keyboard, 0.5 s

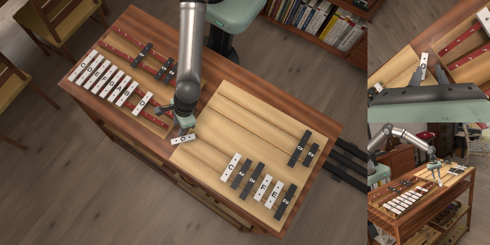R -42 1005 337, -16 97 -20, -42 12 90, 35. Base. Camera 1942, -2 94 33, 100 2 0

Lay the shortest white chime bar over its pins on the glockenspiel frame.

> d14 f10 s14 e13 l4
